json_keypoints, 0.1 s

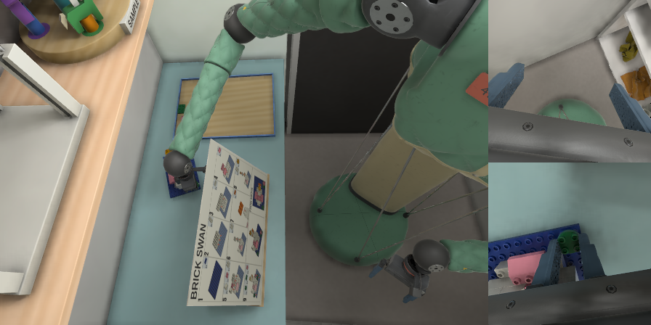R 499 -617 33, -1 0 -100, 57 82 -1, 24. L 362 143 -11, 50 0 -86, 0 -100 0, 110. Base. Camera 595 -147 1049, -26 -33 -91, -62 77 -11
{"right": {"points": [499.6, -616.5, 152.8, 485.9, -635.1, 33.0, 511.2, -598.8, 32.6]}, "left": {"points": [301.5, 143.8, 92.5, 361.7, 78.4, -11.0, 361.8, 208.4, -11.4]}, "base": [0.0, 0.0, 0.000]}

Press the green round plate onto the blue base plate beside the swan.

{"right": {"points": [499.1, -616.6, 148.7, 492.3, -625.4, 28.8, 503.9, -608.8, 28.6]}, "left": {"points": [301.6, 143.8, 92.4, 361.9, 78.5, -11.1, 362.0, 208.5, -11.5]}, "base": [0.0, -0.1, 0.000]}
